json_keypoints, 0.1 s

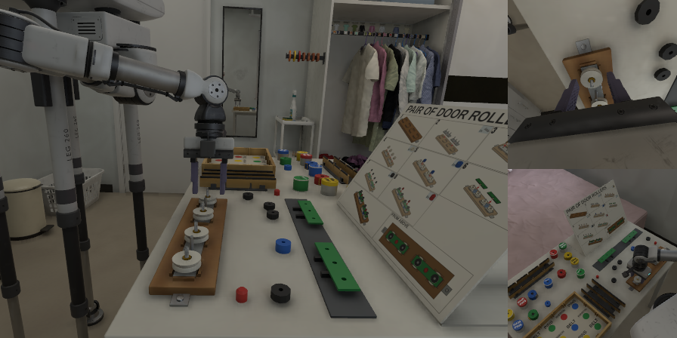R 542 -170 51, 5 -14 -99, 96 27 1, 52. Base. Camera 792 -794 274, -22 94 -25, 97 23 4
{"arm": {"points": [536.5, -152.9, 169.3, 507.3, -179.9, 50.5, 576.6, -160.4, 50.9]}, "base": [0.0, 0.0, 0.000]}

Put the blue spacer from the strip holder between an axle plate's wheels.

{"arm": {"points": [547.2, -124.4, 185.7, 516.8, -149.4, 66.8, 586.1, -130.0, 66.7]}, "base": [-0.2, -0.1, 0.000]}
